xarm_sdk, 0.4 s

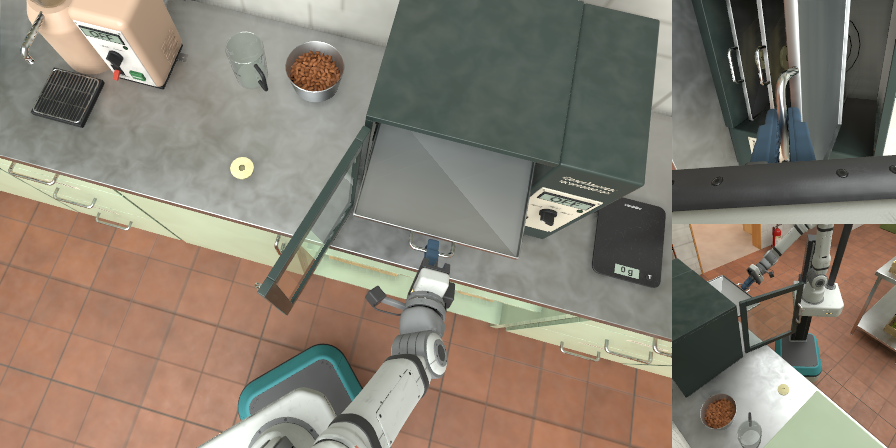R 273 -445 1200, 63 -63 -45, 32 -32 89, 8. Camera 203 -190 2023, 23 -14 -96, -49 -87 1
arm.set_servo_cartesian([272.5, -445.1, 1199.8, 116.9, 0.2, 45.3])
arm.set_gripper_position(60)

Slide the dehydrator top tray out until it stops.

arm.set_servo_cartesian([269.3, -443.0, 1202.6, 116.7, 0.1, 45.0])
arm.set_gripper_position(214)
